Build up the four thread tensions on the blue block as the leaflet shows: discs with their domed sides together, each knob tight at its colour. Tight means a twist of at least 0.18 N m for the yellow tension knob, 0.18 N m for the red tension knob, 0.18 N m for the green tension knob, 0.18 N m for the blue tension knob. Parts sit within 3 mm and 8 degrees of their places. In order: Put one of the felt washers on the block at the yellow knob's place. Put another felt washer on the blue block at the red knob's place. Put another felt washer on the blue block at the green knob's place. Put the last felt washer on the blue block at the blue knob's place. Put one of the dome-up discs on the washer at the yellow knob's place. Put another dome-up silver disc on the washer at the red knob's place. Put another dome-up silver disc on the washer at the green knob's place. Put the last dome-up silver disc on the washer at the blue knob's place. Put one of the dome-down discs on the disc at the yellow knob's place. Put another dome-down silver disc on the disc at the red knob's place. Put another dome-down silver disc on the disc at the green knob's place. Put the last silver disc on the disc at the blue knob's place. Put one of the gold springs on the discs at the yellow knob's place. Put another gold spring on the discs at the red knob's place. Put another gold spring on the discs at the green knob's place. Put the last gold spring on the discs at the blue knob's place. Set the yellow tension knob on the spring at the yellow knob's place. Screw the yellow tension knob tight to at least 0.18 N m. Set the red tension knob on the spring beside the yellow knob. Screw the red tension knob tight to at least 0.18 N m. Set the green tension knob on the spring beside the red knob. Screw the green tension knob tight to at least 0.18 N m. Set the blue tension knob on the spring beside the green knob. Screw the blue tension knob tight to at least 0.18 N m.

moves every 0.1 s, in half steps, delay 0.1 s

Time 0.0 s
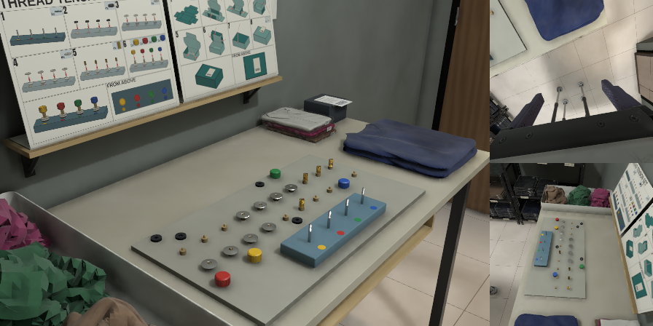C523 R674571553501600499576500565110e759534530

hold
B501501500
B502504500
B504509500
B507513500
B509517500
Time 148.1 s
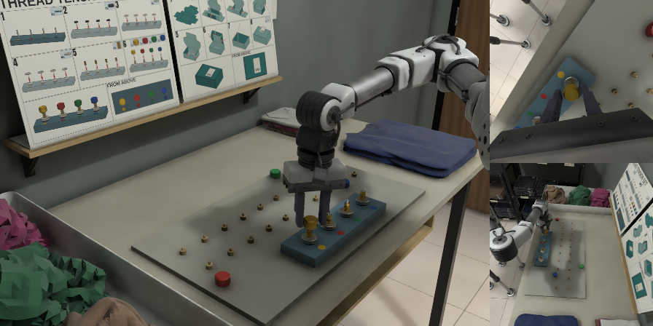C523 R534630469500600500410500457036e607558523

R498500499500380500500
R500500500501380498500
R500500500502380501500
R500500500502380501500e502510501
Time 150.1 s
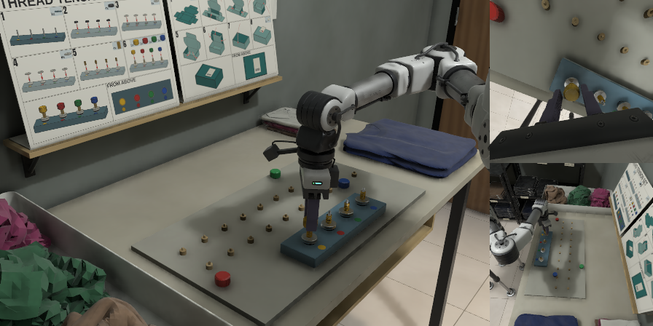C523 R534630468500600500492500600036e607563523

hold
R500500500
hold
hold
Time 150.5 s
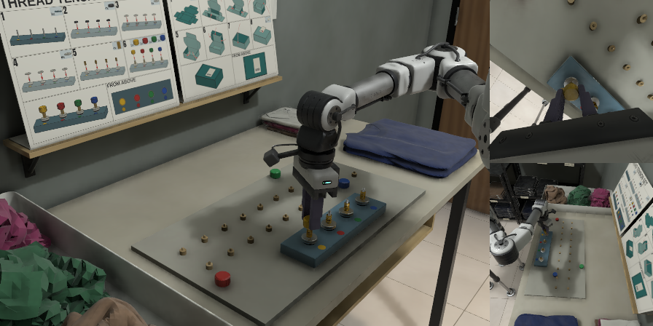C523 R534630469500600500472500596026e607563523

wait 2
R500500500500548500500
R500500500500598500500
R498500499498618499500e497504501
R498500499498620499500
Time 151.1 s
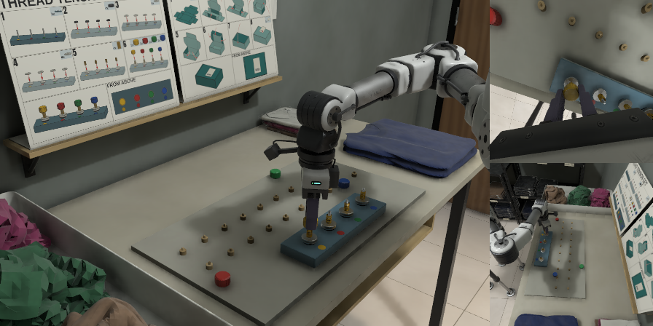C523 R534630469500600500518500598026e607562523

R500500500499620502500
R500500500499620502500
R500500500497620501500
R500500500497620501500
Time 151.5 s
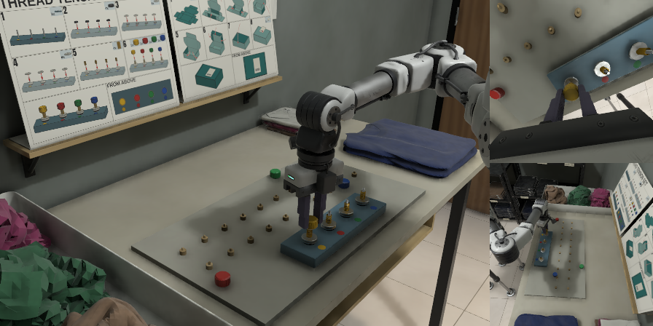C523 R534630469500600501588499547026e606562523

R500500500499620502500
R500500500499620502500
R500500500499620502500
R500500500499618502500e504504500
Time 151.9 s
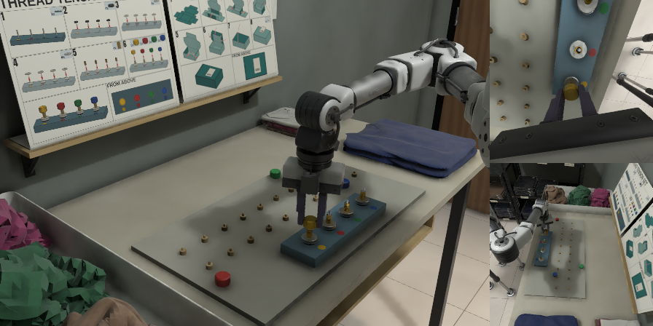C523 R534630469501600500592499461026e606561523

R500500500499618502500
R500500500499620502500
R500500500499620502500
R500500500500620500500
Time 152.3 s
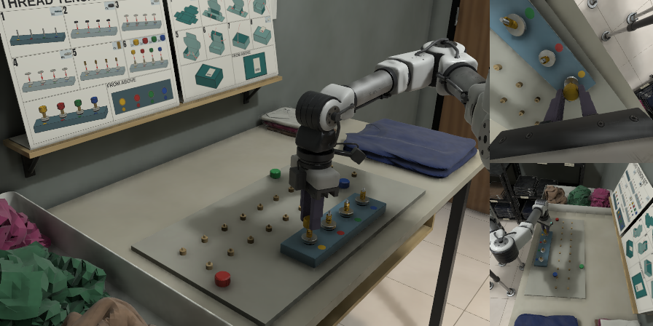C523 R534630469500600500527500404026e606561523

R500500500500620500500
R501500498500620500500e500498500
R501500498500620500500
R501500498499620502500
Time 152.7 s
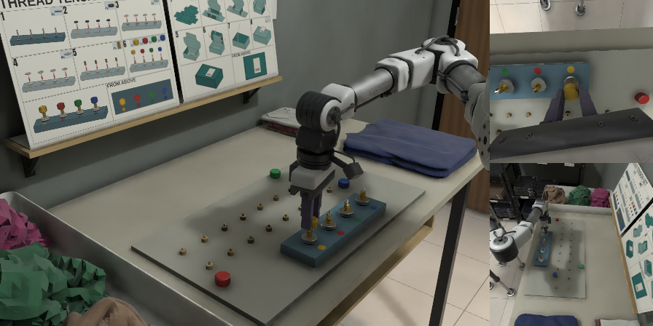C523 R534630469500600500442500419026e606559523

R501500498499620502500
R501500498497618501500e502500501
R501500498497618501500
R501500498497612501510
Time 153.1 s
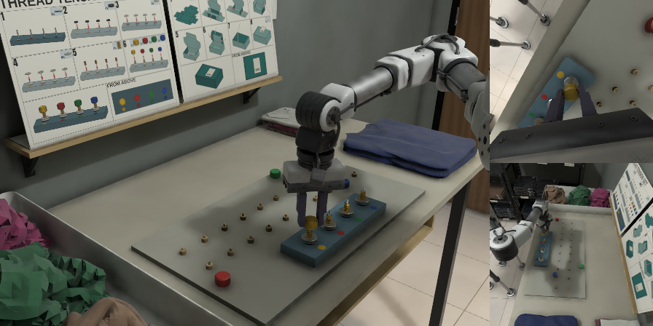C523 R534630469501600500400501494026e606558522

R501500498499570502500
R499500497499526502500
hold
R499500502500492500500
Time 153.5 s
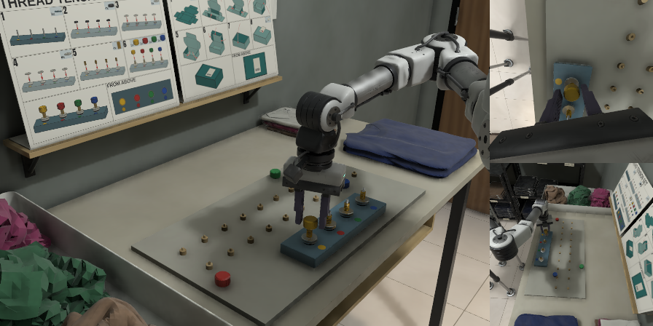C523 R534630468500600500407500536036e606557522

R499500502500450500500
R500500500500406500500
R500500500500386500500e504512502
R500500500502382501500
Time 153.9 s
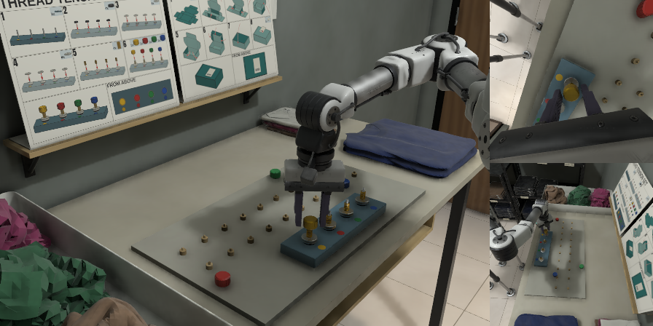C523 R534630469500600500401500490036e606557522

R500500500502382501500
R500500500503382499500
R500500500501382498500
R500500500500382500500
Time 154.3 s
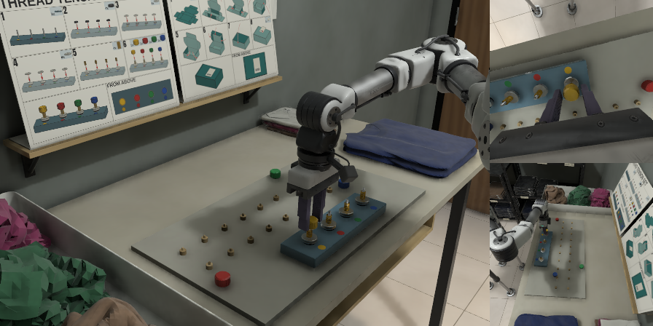C523 R534630469500600501445500417036e606559523

R500500500500382500500e504512502
R500500500500382500500
R500500500500382500500
R500500500502382501500
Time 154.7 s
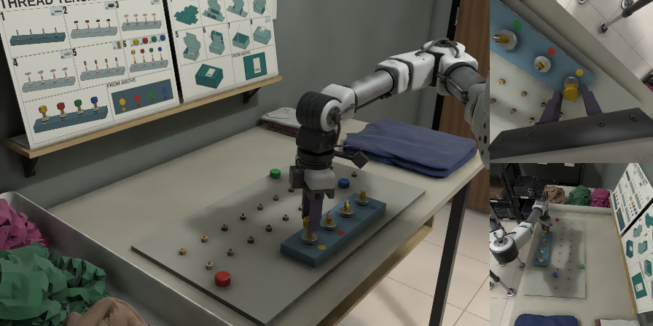C523 R534630469500600500539500408036e607561523

R500500500502382501500
R500500500503382499500
R500500500501382498500e499510502
R500500500501382498500
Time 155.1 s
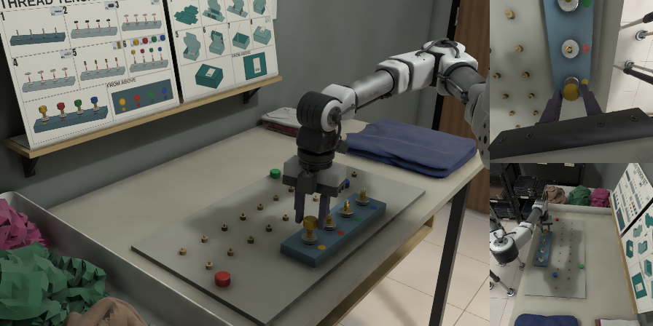C523 R534630469500600500596500472036e606561523

R500500500500382500500
R500500500500382500500
R500500500500382500500
R500500500502382501500
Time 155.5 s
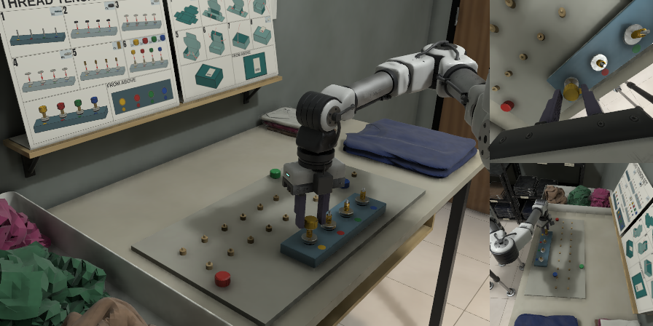C523 R534630469500600500583500556036e607562523

R500500500502380501500
R500500500503388499482e497508501
R500500500501432498500
R500500500500476500500
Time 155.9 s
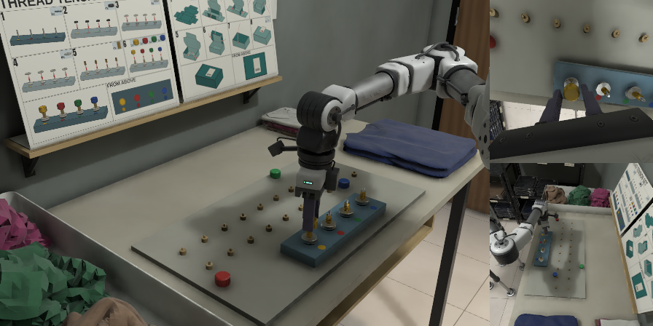C523 R534630468500600500526500597036e607563523

R500500500500496500500
hold
hold
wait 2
R500500500500546500490
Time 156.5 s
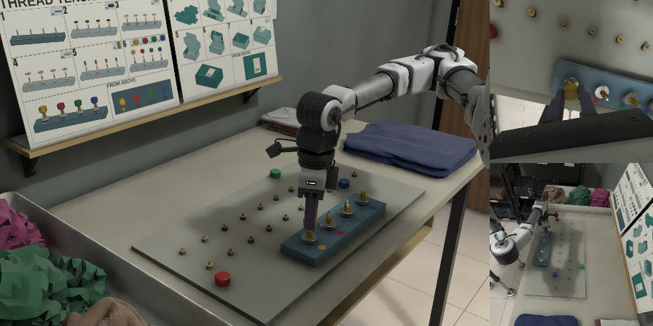C523 R534630469500600500521500598026e607563523

R500500500500590500500
R500500500498606499500
R500500500497608501500
R500500500499610502500
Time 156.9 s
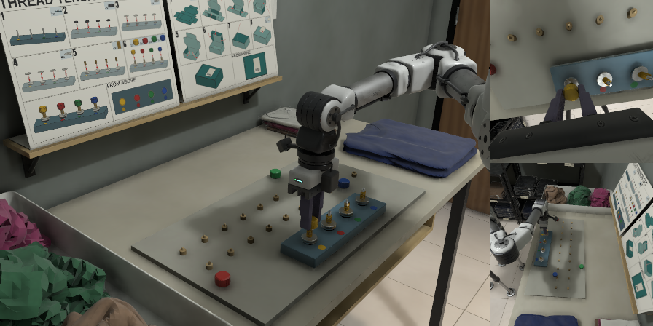C523 R534630469500600500568500574026e606562523

R500500500499610502500
R500500500499610502500
R500500500499608502500e504504500
R500500500499608502500
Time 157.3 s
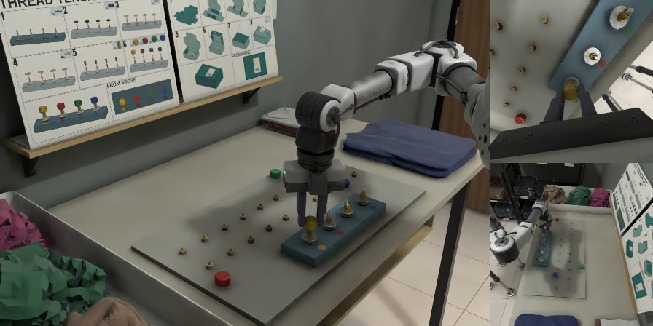C523 R534630469501600500600499501026e606561523

R500500500498610504500
R500500500499610502500
R500500500499608502500e502504501
R500500500499608502500
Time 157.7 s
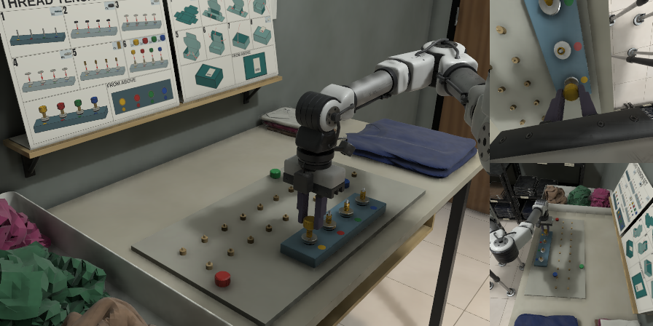C523 R534630469501600500569499428026e606561523

R500500500499608502500
R500500500500610500500
R500500500500610500500
R500500500499608502500
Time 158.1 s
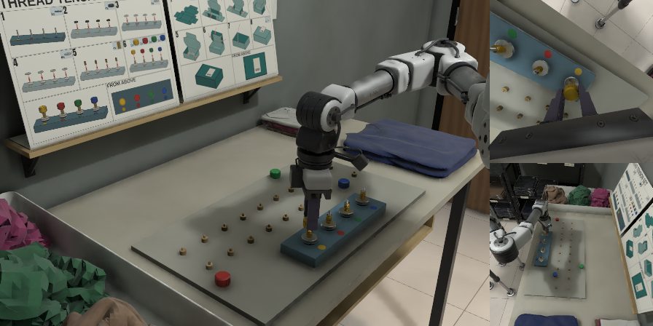C523 R534630469500600500485500401026e606560523

R500500500499608502500
R500500500497610501500
R500500500497610501500
R500500500497610501500e503500499
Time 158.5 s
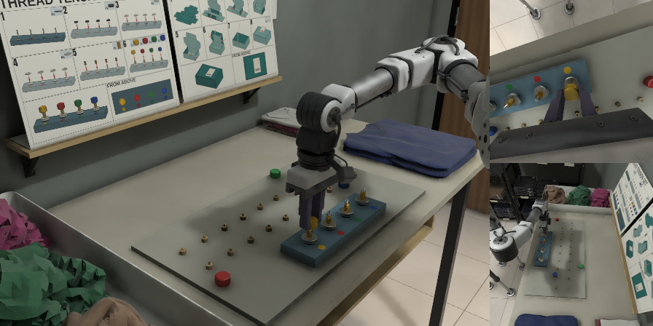C523 R534630469500600500418500443026e606558523

R500500500499608502500
R500500500499596502500
R500500500499582502500
R500500500499564502500
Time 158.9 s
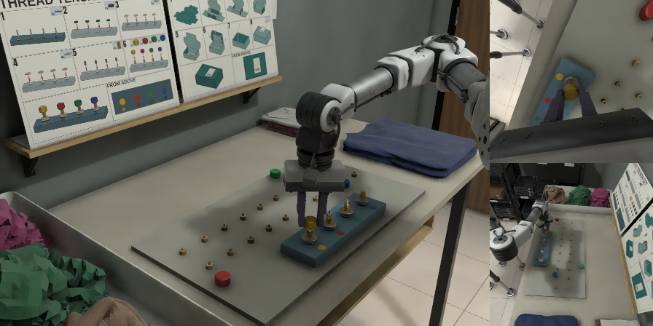C523 R534630469500600500401500511027e606558522

R500500500500548500500e500502500
R500500500500528500500
hold
hold
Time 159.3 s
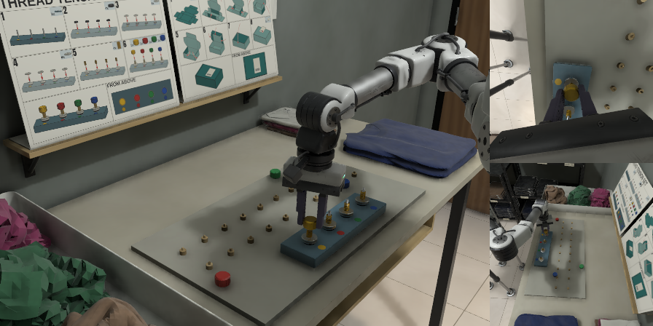C523 R534630469500600500407500537027e606558522

R500500500500504500510
hold
hold
hold
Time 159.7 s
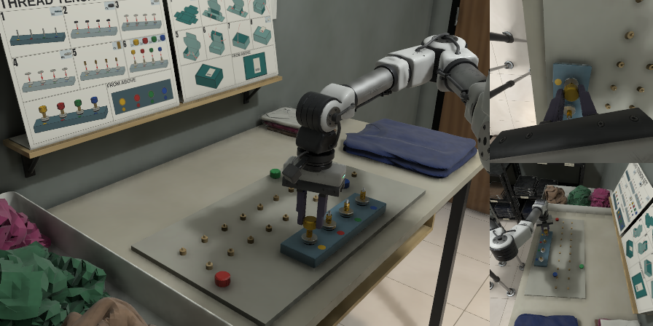C523 R534630469500600500408500538027e606558522

hold
hold
R500498500500498500500
R500486500500482500500
